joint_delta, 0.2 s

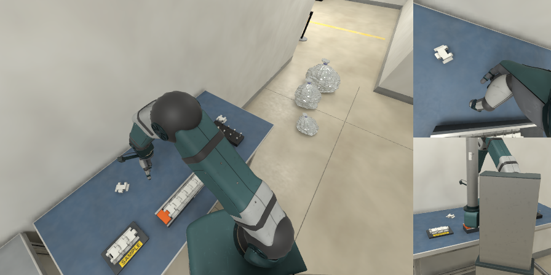R joints -41 43 102 28 34, 417 356 974, -52 -1 -85, 84 15 -52, 32, tips 15 14 124, 15 79 125, 6 43 74. Torso joints 768. Base. Camera 13 159 1712, 60 -12 -79, -19 -98 0

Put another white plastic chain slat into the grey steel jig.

R460518477426351501t500501500i500500500m500500500 B500500500
